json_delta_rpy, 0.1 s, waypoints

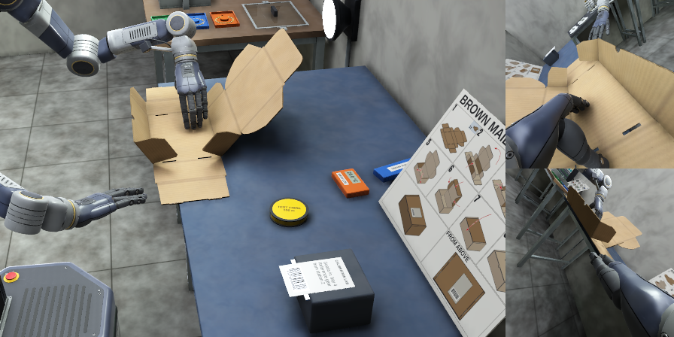R 334 -283 780, 34 14 -93, 60 73 33, 30, tips 55 104 75, 27 143 97, 4 154 102, -17 142 102, -40 123 85. L 514 123 835, 1 -3 -100, -9 100 -3, 96, tips 15 11 123, 21 -106 124, 4 -107 125, -13 -107 122, -29 -104 102. Base. Camera 506 -1357 1638, 11 83 -55, 99 -12 0

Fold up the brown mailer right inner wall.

{"right": {"position": {"x": 1.5, "y": 2.8, "z": -26.0}, "rotation": {"roll": -0.4, "pitch": 0.1, "yaw": 0.3}, "thumb": {"thumb_x": -0.3, "thumb_y": -0.4, "thumb_z": 0.8}, "index": {"index_x": 0.0, "index_y": 0.1, "index_z": -0.5}, "middle": {"middle_x": 0.6, "middle_y": -0.1, "middle_z": -0.1}, "ring": {"ring_x": -0.3, "ring_y": 3.1, "ring_z": -4.0}, "little": {"little_x": 0.0, "little_y": 0.1, "little_z": -0.1}}, "left": {"position": {"x": -1.7, "y": 1.3, "z": -9.2}, "rotation": {"roll": 0.2, "pitch": 0.8, "yaw": 0.3}, "thumb": {"thumb_x": 1.8, "thumb_y": -2.5, "thumb_z": 0.5}, "index": {"index_x": -0.4, "index_y": 0.2, "index_z": -0.4}, "middle": {"middle_x": 0.0, "middle_y": 0.5, "middle_z": 0.8}, "ring": {"ring_x": 0.1, "ring_y": 0.0, "ring_z": 0.0}, "little": {"little_x": 0.0, "little_y": -0.1, "little_z": 0.1}}, "base": {"forward": 0.1, "left": -0.3, "turn_left": 0.0}}
